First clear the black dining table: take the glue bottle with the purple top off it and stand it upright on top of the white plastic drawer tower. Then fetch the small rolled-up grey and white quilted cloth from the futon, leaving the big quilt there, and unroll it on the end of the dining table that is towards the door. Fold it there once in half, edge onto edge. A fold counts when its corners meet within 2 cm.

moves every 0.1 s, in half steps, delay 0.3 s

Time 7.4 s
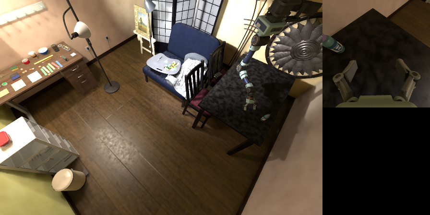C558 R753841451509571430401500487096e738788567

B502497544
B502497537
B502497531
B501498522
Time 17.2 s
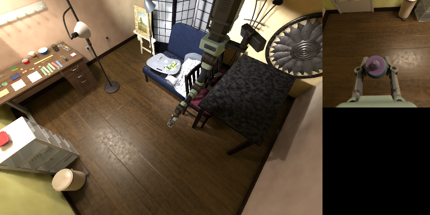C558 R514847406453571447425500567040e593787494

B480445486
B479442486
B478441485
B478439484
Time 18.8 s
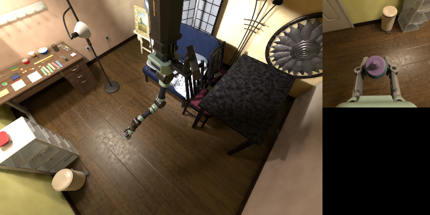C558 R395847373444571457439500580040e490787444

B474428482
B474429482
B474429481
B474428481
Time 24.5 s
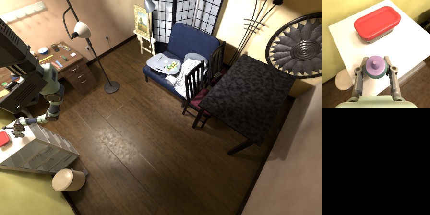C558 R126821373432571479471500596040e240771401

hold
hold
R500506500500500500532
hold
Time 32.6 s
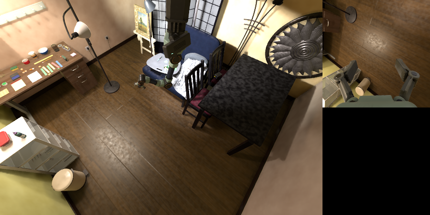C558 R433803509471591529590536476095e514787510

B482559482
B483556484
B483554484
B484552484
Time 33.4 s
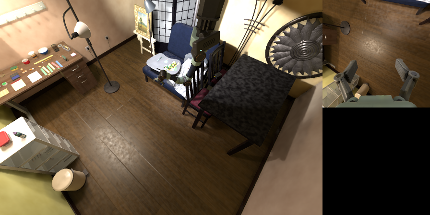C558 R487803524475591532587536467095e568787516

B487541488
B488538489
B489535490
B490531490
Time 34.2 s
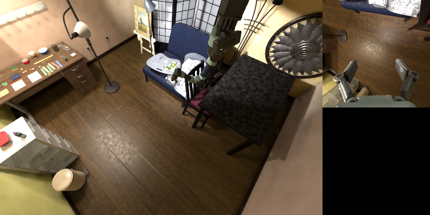C558 R525803531477591534585536460095e605787517

B495515495
B496512496
B497509497
B498505499
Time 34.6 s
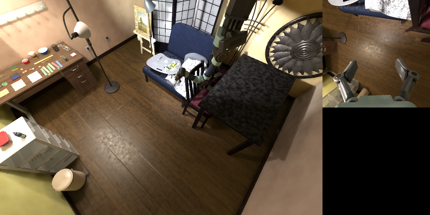C558 R536803533478591534584536459095e615787517

hold
B496500497
B490499492
B481497486
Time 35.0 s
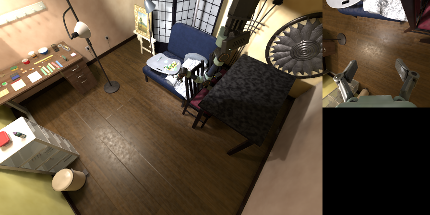C558 R540803533478591534583536458095e619787517

B471496480
B463495475
B456494470
B451494465
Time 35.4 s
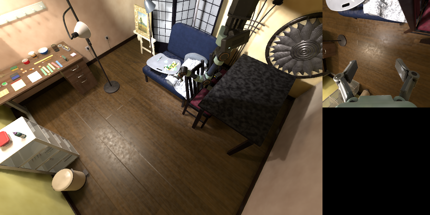C558 R541803539479591535582536456095e620787521

B445493460
B440493458
B436492456
B432492452
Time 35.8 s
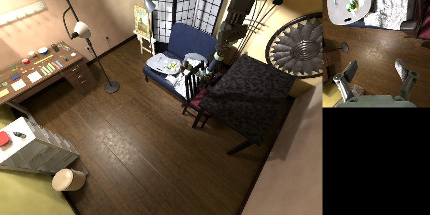C558 R548803565482591537578536449095e626787540

B430492450
B431492451
B432492452
B433493453
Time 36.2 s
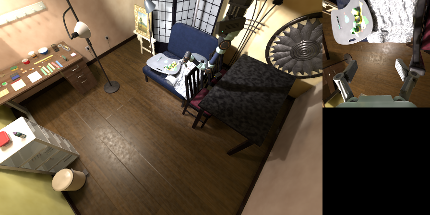C558 R564803604487591539570536439095e637787568

B434493453
B437493455
B442493459
B448493464
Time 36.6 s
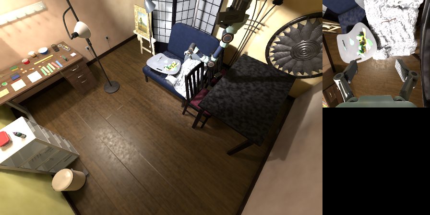C558 R586803642493591540561536429095e653787596

B455494468
B461494472
B468495477
B476497483
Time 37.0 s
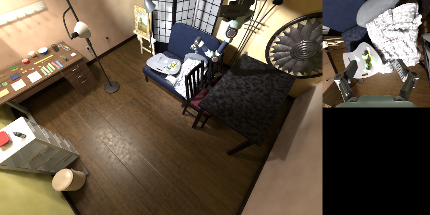C558 R609803672498591541551536422095e670787618

B485498490
B494499495
hold
hold
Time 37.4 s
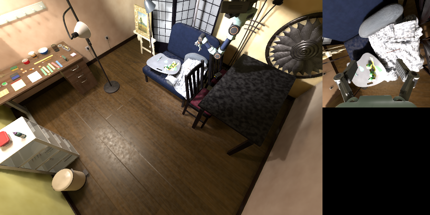C558 R624803687501591541545536419095e681787629

hold
hold
R507516493496500498500
R518536487492500494500
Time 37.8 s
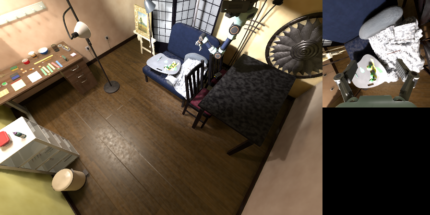C558 R626803689501591541545536418095e682787630

R528560477486500491500
R534578472481500488500
R541588468479500486500
R543592467478500485500
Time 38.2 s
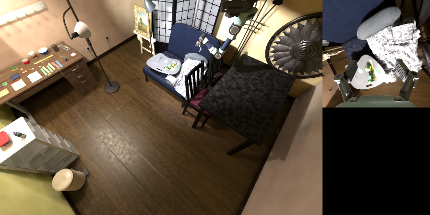C558 R628806687503592538545533417095e684788629

R543592464478500485500
R541590465478500485500
R543590467479500486500
R540582469481502488500
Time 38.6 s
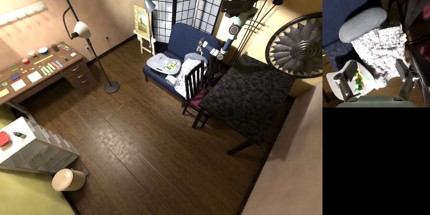C558 R636825681513596524548515413095e690788626

R531564475485502489500
R519544483489500494500
R509522492
R503506497499500499500
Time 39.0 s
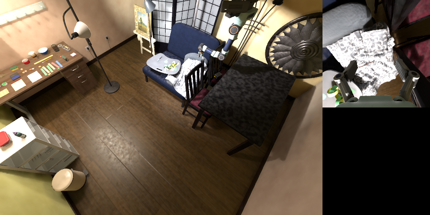C558 R645845674524597509548496412095e693788624

hold
R499498501
hold
hold
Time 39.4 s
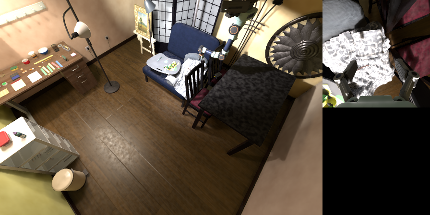C558 R648851671528596504548490413095e693788623

R507512507
R513528515500498500500
R521546527500496500500
R527560535500496500500
R528568534501496501500
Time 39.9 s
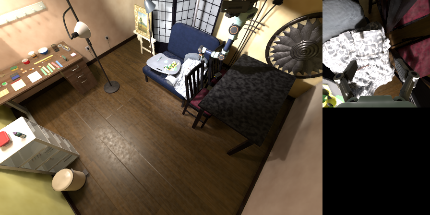C558 R648852672528596504548490413095e693788624

R526572528501496501500
R516566518
R505556512501498501500
R503550503
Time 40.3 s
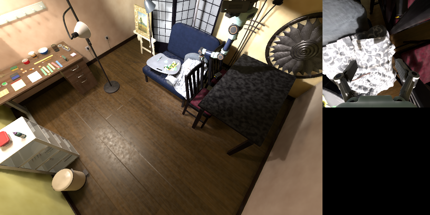C558 R653864679528596504550489414095e691788625

R500546500
R500542500
R500534500500500500490
R500522500500500500490
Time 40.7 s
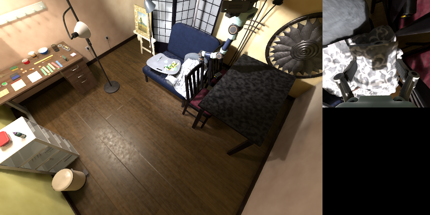C558 R656877681528596505551490415095e688788629

R499508499501500501490
R500504500501500501490
R501504499500500500490
R500504500500500500490
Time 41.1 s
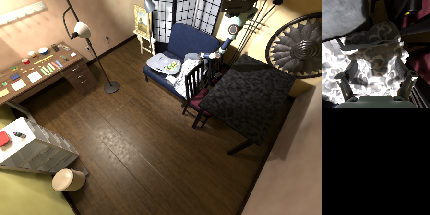C558 R656885681528596505551489415088e685787633

R501504499499500501490
R501502499499500501490
R501500499500500500490
R501498499499500499490
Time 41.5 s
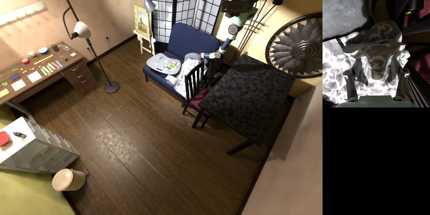C558 R656885681527596505551490415071e685787633

R501498499499500499490
R501500499500500500490
R503502497500500500490
R501502499500500500490
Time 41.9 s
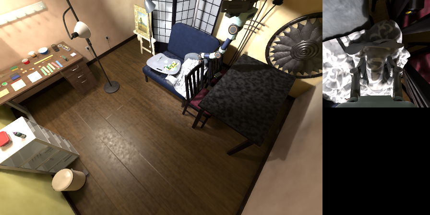C558 R656885681527596505551490415052e685787632

R500500500500500500490
R501502499499500499490
R501502499499500499490
R501502501500500500490
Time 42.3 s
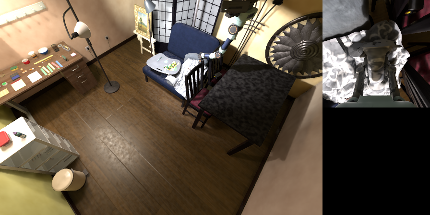C558 R656885681527596505551490415033e685787632

R503504500500500500490
R501502501500500500490
R501502501501500499490
R503504500501500499490
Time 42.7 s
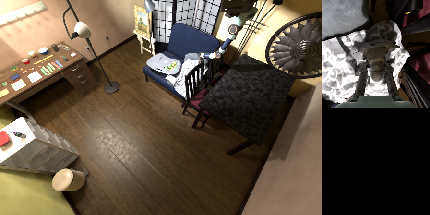C558 R656885681527596505551490415023e685787632

hold
hold
hold
hold
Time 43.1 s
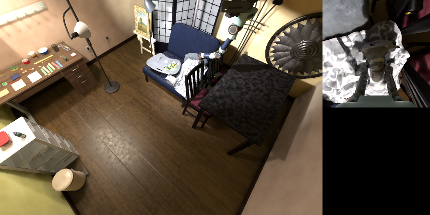C558 R656885681527596505552490415022e685787632

hold
R501484499
R501464499
R501448501
R498434504
R494420508
R488412511
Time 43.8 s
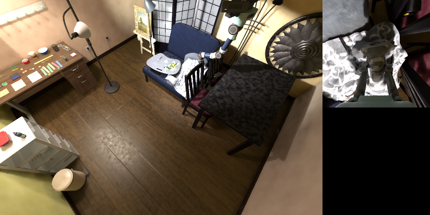C558 R656881681527596505552490415022e687788630

R481406517
R476400522500498500500
R473398530499488501500
R473404533497476503500
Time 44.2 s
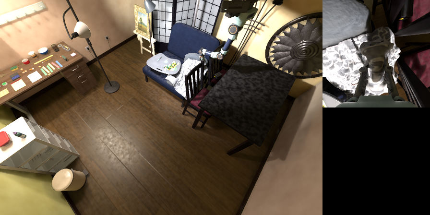C558 R654864683527596505552490415022e690788627

R468406540500458506500
R467408544500444508500
R468414545500436508500
R468420545501434507500
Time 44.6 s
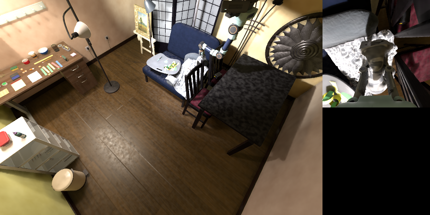C558 R649843688525597507559491420022e688788629

R468422545504430507500
R467424544504432507500
R468424542507432505500
R468424545511432503500
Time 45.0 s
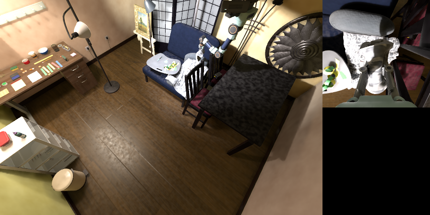C558 R642824698513598516588495453021e684787634

R470426544513432502500
R470424544514432501500
R468422542516432499500
R468424542519434497500
